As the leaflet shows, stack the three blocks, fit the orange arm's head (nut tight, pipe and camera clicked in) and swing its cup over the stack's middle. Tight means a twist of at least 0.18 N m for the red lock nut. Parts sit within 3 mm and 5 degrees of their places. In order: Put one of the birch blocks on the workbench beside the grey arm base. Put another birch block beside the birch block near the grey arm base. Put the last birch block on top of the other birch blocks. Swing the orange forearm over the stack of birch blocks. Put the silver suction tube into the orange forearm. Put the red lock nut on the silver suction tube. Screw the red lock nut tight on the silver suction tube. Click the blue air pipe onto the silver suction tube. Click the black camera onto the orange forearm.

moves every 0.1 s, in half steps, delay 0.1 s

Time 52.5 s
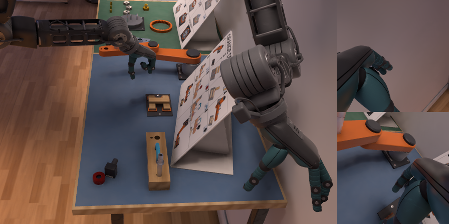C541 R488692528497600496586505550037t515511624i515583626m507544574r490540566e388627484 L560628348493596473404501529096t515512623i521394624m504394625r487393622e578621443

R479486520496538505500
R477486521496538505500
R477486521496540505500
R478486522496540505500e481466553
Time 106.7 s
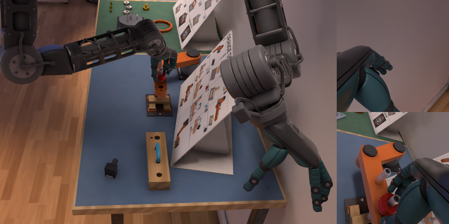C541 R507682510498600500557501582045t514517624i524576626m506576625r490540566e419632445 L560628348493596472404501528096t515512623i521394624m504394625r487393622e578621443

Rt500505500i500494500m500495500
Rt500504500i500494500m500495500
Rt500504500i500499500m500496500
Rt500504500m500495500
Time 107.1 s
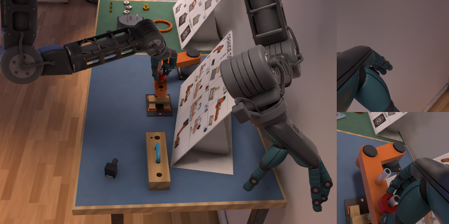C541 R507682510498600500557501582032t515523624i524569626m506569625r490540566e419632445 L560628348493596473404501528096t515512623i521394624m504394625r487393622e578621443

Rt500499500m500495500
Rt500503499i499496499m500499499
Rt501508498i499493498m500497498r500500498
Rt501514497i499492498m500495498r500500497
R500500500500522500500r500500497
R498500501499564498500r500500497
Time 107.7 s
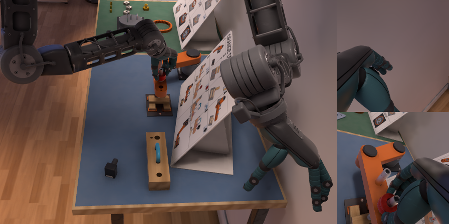C541 R507682510498600500558501582029t515524624i524569625m507567625r490540564e418633446 L561628348493596473404501528096t515512623i521394624m504394625r487393622e578621443

R498500501501596497500r500500497
R498500501501608497500r500500497
R500500500499610498500r500500497
R500500500498610501500e447478660
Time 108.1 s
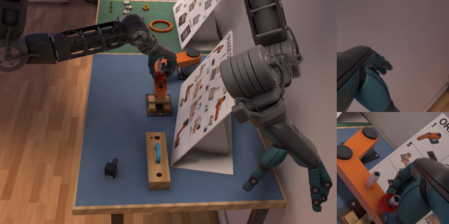C541 R507683510499600501595501530028t514524624i524568625m507567625r490540560e400633473 L560628348493596473404501529096t515512623i521394624m504394625r487393622e578621443

R501500502498610501500t503512497m499495498r500501497
R503500501497610499500e499468638
R501500502497610499500
R503500501497610499500r500501499e541472608
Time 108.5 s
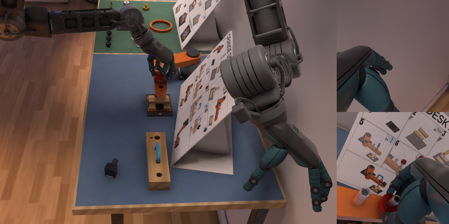C541 R506683510498600501590502455028t514524624i524568625m506567625r490541557e398627501 L560628348493596473404501529096t515512623i521394624m504394625r487393622e578621443

R503500501497586499500
R503500501497546499500
hold
hold
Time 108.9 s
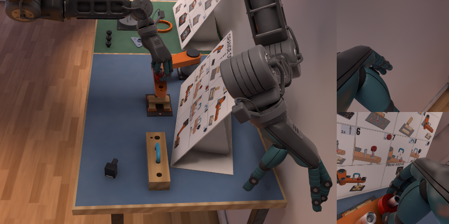C541 R506683511499600500558501419028t514524624i524568625m506567625r490542556e404624511 L560628348493596473404501528096t515512623i521394624m504394625r487393622e578621443

hold
Rt502507499i500497499m500498499
Rt500499500i500499500m500499500
Rt500498500i500502500m500502500
Rt500496500i500504500m500504500
Rt501495500i500507500m500509500r500499502
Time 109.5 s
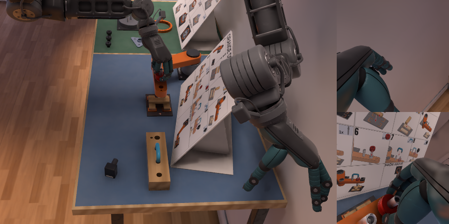C541 R507683510499600500558501419032t513521624i524569625m506568625r490542556e404624511 L560628348493596472404501528096t515512623i521394624m504394625r487393622e578621443

Rt502495500i500506500r500499505
Rt501498500r500498506
Ri500502500r500499506
R500500500500478500500r500500505
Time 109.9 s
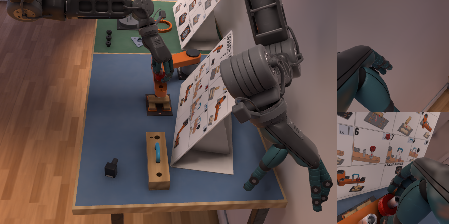C541 R507683510499600500558501419044t515517624i524576625m506576625r490540562e404624511 L560628348493596472404501528096t515512623i521394624m504394625r487393622e578621443

R500500500500436500500r500500503
R499500498500404500500e455522413
R499500498500392500500
R502498499502390499500e485532374
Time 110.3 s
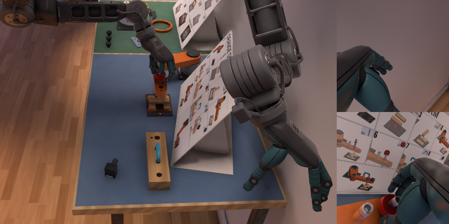C541 R507683510498600500589501454044t515517624i524576625m506576625r490540566e397628497 L560628348493596472404501528096t515512623i521394624m504394625r487393622e578621443

R503498501502390499500
R502498499502390499500e533530345
R500498500502390499500
R500500500503390501500
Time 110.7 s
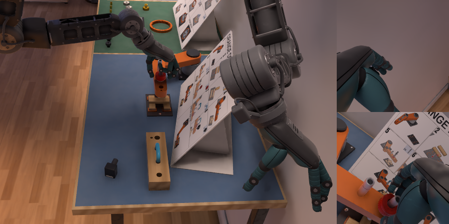C541 R507683510499600499593501537044t515517624i524576625m506576625r490540566e402634467 L560628348493596472404501528096t515512623i521394624m504394625r487393622e578621443

R500500500503390501500
R500500500501412502500
R499498498501454502500
R497500502
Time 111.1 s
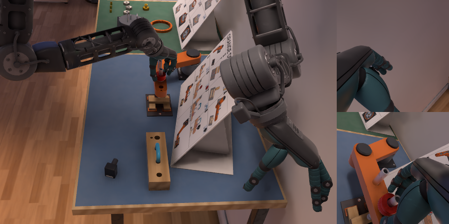C541 R507683510499600499558501582044t515517624i524576625m506576625r490540566e418633446 L561628348493596472404501528096t515512623i521394624m504394625r487393622e578621443

R497500502503498501500
hold
R502500499
Rt500505500i500496500m501496500
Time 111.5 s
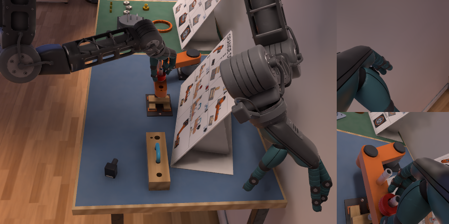C541 R507682510499600500557500582044t515517624i524576625m506576625r490540566e418633446 L561628348493596472404501528096t515512623i521394624m504394625r487393622e578621443

hold
Ri500496500m500496500
Rt500504500i500496500m500496500
Ri500496500m500496500
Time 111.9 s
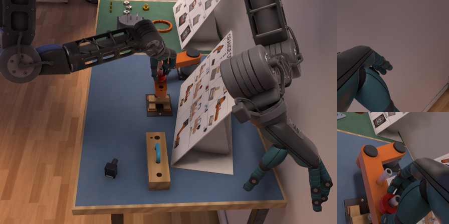C541 R507683510499600500557500582035t515522624i524572625m506572625r490540566e418633446 L560628348493596472404501528096t515512623i521394624m504394625r487393622e578621443

Rt500503500i500496500m500496500
Rt500499500i500501500m500501500
Rt501504500i500499500m500499500
Rt501510498i499496499m500496499r500500497
Rt501513497i499494499m500494498
R500500500500522500500t501511497r500500497
R503500501501564502500t501512497i499493498m500493498r500500497
